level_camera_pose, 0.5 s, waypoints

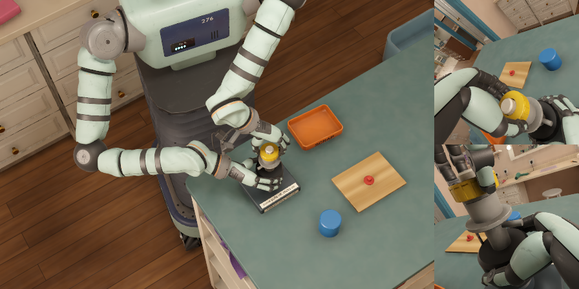R 37 1469 829, 79 42 45, 49 0 -87, 62, tips 13 3 104, 17 77 105, 3 79 105. L 33 1372 826, 0 100 0, -100 0 2, 40, tips 14 -13 105, 18 -66 105, 3 -65 106. Camera 1565, -6 85 53, 100 7 0
R509867457579542545549500413062t500500500i500500500m500500500 L508843456500600500400500502040t500500500i500500500m500500500

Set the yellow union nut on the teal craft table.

R509867457579542545550500413064t500498500i500502500m500502500 L512835456500600500401500510025t501487499i500508499m500504499
